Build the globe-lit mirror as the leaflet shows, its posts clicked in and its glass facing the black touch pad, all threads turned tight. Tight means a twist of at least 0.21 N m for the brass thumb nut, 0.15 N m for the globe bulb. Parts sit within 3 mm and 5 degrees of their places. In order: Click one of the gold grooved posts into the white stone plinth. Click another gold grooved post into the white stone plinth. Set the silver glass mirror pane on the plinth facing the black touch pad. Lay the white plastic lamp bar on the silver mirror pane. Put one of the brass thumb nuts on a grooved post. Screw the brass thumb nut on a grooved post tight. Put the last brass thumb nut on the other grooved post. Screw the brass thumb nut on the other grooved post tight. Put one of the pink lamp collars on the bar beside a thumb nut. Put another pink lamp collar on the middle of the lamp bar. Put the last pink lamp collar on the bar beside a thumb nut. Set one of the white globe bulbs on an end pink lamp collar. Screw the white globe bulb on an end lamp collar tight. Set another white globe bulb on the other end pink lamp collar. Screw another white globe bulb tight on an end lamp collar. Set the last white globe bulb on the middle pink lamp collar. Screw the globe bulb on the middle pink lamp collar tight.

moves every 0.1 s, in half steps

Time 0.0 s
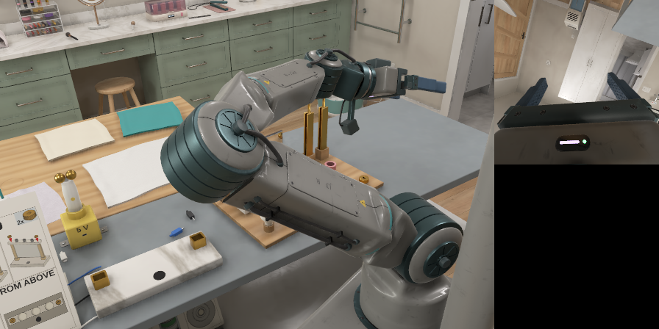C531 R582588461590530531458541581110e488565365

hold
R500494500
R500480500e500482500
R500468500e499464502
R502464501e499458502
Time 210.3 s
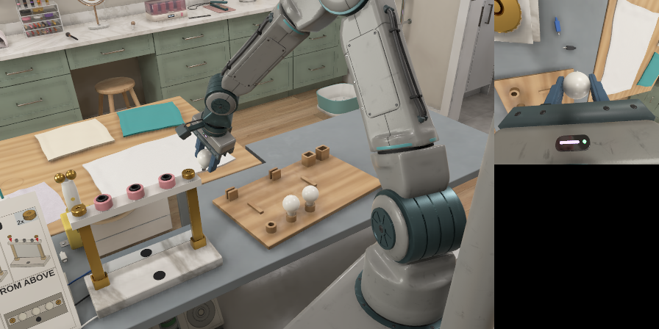C531 R463640492469588535436454561043e541533437

R390442475529426490500
R399442461525426486500
R405442449520428481500
R412444434514430476500
R421446421510432471500
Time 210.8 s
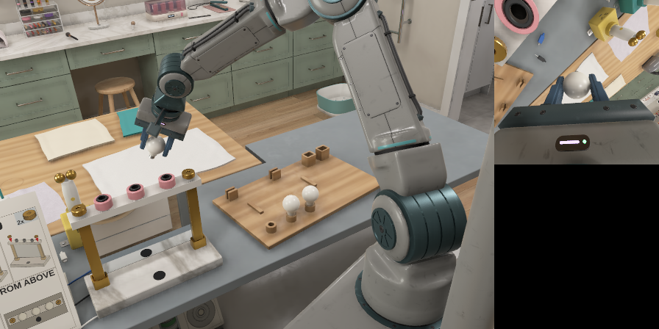C531 R437624480461587529408460496043e537537443

R435450410503438468500
R447452400495444464500e446536516
R457456392490450462500
R467460390488454461500
R473466391488458461500
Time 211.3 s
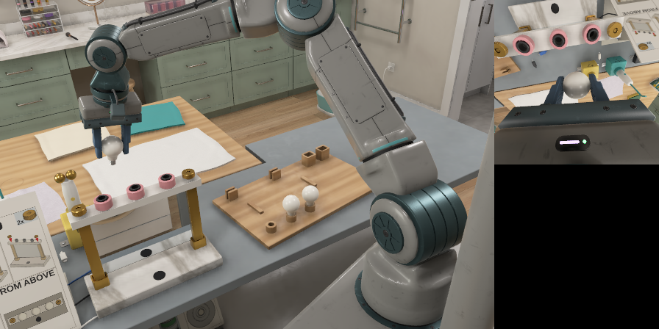C531 R423611453482598509414488450043e521546444

R478478404489464463500
R485504439492478476500
R495526473496490489500
R503522495
hold
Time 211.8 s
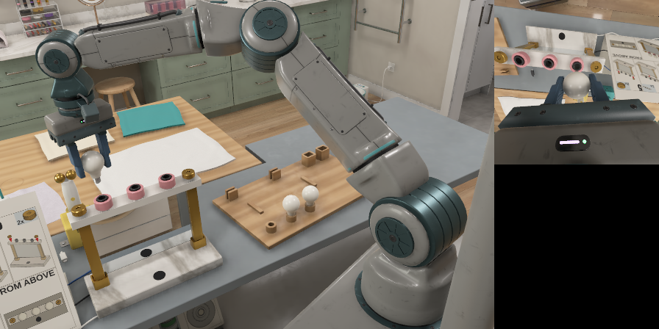C531 R419612439499600501424500435043e508553440

R498500499500500500500
hold
hold
R503520499498500499500
R504538497
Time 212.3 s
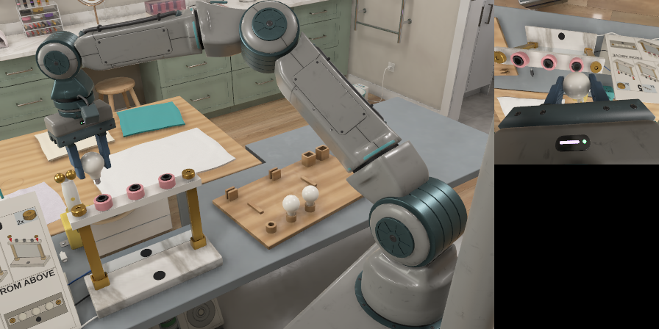C531 R419614439499600500424500435043e507553441

R503542499497500501500
R503532499
R503518499
hold
hold
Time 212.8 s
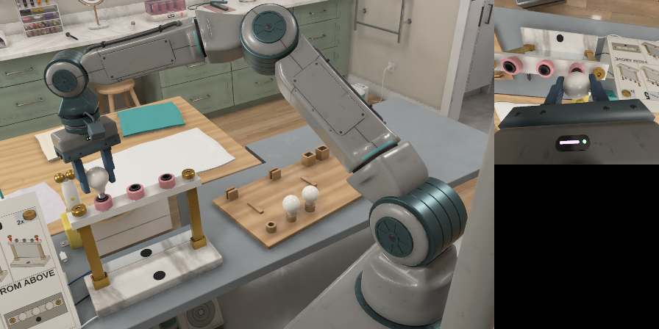C531 R420621438499600499424499435043e508555443

hold
R500502500
R500506500
R500510500
R500512500
R500514500
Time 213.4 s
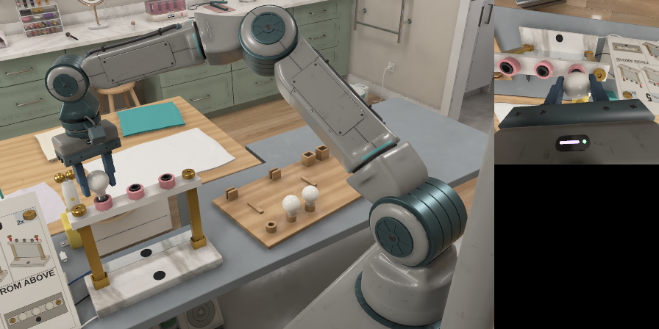C531 R419623438499600499424499435043e507555443

R503508499
R502500501
hold
hold
hold
hold
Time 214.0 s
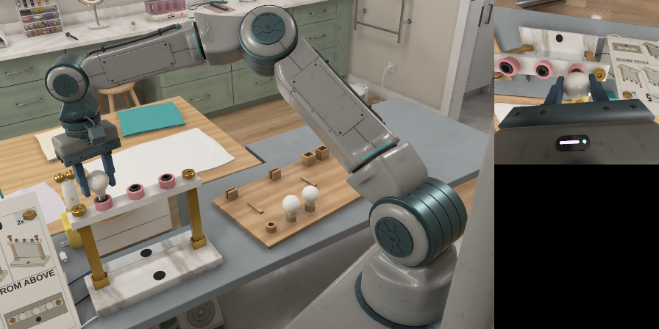C531 R419623438499600499424499435043e507555443

hold
R503504499501548498500
R503506499501598498500
R502508501501618498500
R502510501501614498500
